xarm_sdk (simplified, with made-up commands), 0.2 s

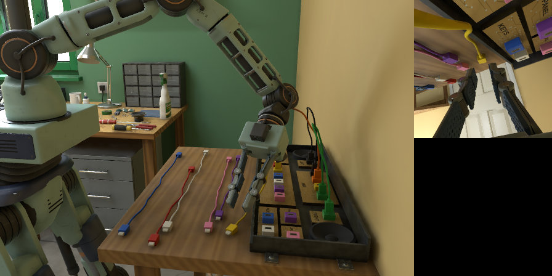R 523 -67 55, -28 -73 -62, 93 -36 0, 24. Base. Camera 567 -712 384, -17 94 -29, 98 17 -1
arm.set_servo_cartesian([522.9, -66.7, 55.2, 179.7, 51.5, 68.8])
arm.set_gripper_position(148)
base.move(0.0, 0.0, 0.0)

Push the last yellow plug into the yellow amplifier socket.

arm.set_servo_cartesian([518.5, -80.9, 37.2, 180.7, 55.0, 69.2])
base.move(-0.1, 0.1, 0.0)
